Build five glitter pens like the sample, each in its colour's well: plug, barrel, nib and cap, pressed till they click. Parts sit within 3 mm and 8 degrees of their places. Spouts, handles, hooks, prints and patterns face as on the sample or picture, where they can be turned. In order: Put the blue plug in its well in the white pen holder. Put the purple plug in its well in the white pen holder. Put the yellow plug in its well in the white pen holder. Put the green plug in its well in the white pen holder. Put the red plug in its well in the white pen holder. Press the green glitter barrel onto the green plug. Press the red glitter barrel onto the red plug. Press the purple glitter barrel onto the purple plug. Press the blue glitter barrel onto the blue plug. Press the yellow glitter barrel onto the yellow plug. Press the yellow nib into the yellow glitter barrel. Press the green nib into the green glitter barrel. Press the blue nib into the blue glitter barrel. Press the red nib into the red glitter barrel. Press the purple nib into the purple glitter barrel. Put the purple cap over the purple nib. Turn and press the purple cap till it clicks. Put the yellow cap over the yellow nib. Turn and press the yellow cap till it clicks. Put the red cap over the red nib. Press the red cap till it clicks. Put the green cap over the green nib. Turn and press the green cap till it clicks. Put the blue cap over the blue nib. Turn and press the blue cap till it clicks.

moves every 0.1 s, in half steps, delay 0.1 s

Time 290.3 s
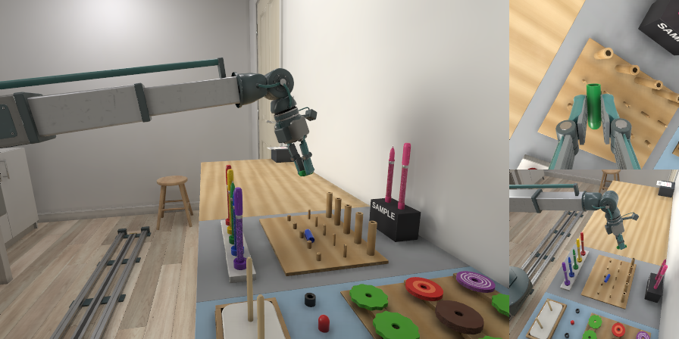C513 R531539433540592497571467437014e485490428

R411470437409416459500
R413474438401414464500
R413476438395416467500
R412480440390418471500
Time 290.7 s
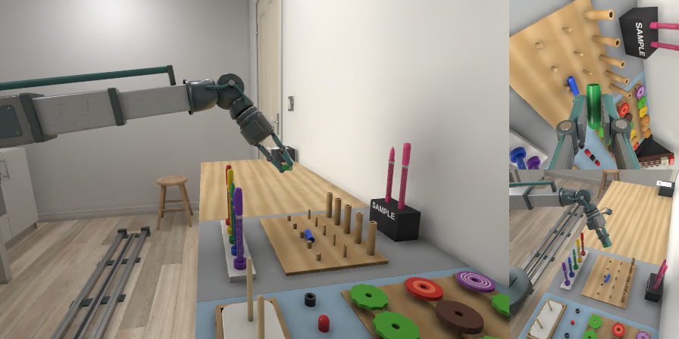C513 R516534422566572478574433503014e456496427

R410480439386420476500
R408484440381424480500
R404486438379430483500
R404490438385438489500
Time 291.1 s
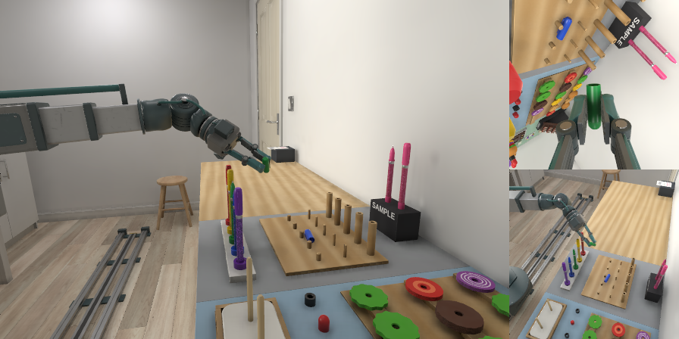C513 R501531412585544473548452573014e429507419

R408494440396448490500
R424498451421462495500
R446500466447476496500
R469502481473488499500
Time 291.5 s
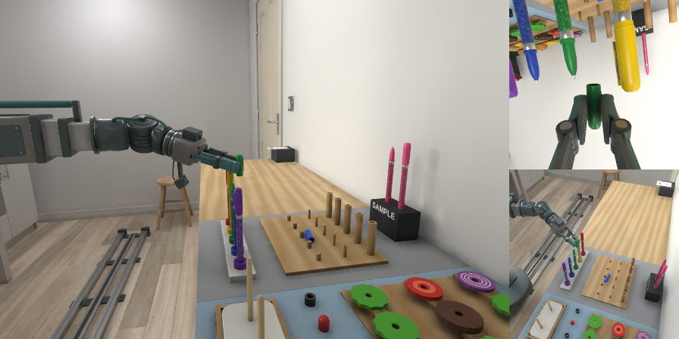C513 R488530404594527477525495597014e411514408

hold
hold
hold
R500508500500500500500
